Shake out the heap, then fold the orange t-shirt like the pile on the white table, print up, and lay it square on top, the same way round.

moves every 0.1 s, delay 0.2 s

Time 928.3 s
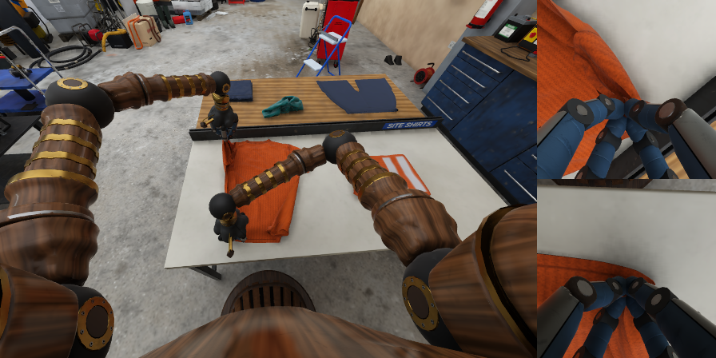C555 R464691307500600500422500563003t500490680i508499682m499512681r486501682e557602348 L445656423487599505401488489000t500509679i512496679m499489682r487496680e395557337 E495555

R491483495e491491503
R496491497
hold
hold
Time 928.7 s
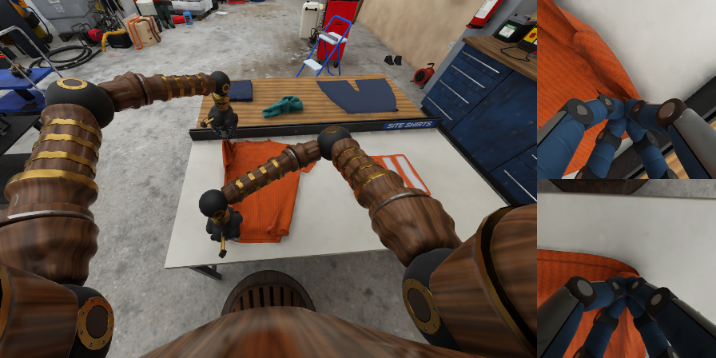C555 R460685306500600500422500563003t500490680i508499682m499512681r486501682e552599349 L445656423487599505401488489000t500509679i512496679m499489682r487496680e395557337 E495555

hold
hold
hold
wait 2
R497493498500500504500 L507496499501500501500
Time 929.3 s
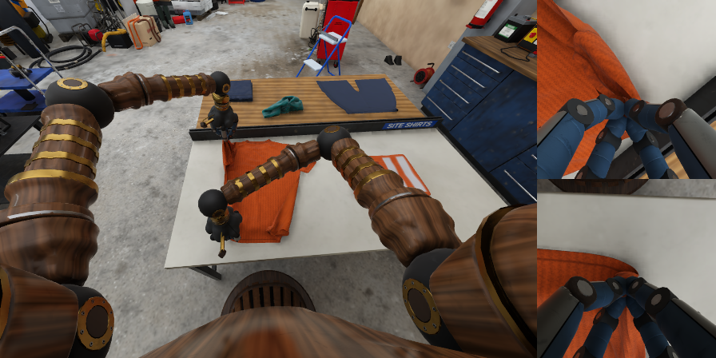C555 R460685306500600500422500563003t500490680i508499682m499512681r486501682e552599349 L445656423487599505401488489000t500509679i512496679m499489682r487496680e395557337 E495555

R493487497499500508500 L514493499500500502500
R495487497499500510500 L520494499500500503500
R499491497499500510500 L522497500500500503500
R503497497499500509500 L526502500500500503500
